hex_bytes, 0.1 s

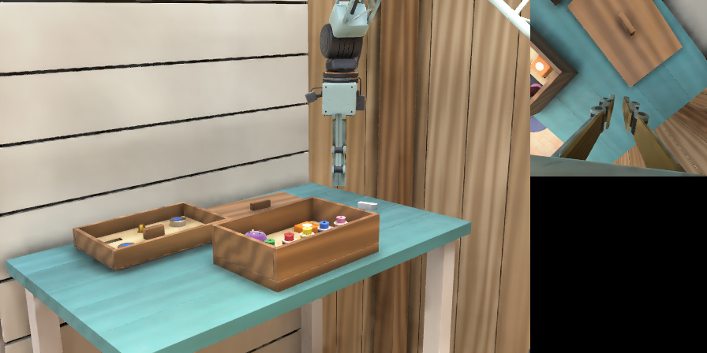R 182 379 1521, -1 100 0, 17 1 99, 22. Base. Camera 484, -1 24 97, 100 2 0

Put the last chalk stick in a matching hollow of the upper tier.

7258BB8327E77FE8D6E04800800800
